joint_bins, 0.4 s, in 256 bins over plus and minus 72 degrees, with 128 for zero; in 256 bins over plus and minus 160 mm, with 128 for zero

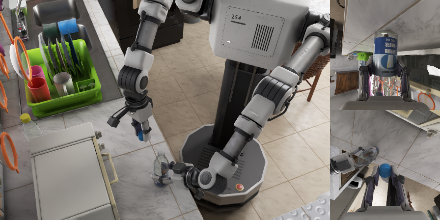R joints 134 -2 87 11 -43 -166, 631 -212 209, 7 11 -99, -34 -93 -12, 28. L joints 88 -18 33 66 -65 -117, 661 -135 70, -13 -84 -53, 99 -16 0, 49. Torso joints 792. Camera 1159 99 997, -61 -27 -74, -40 92 0

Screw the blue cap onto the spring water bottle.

121 123 114 146 117 125 53 128 128 129 128 128 128 106 128
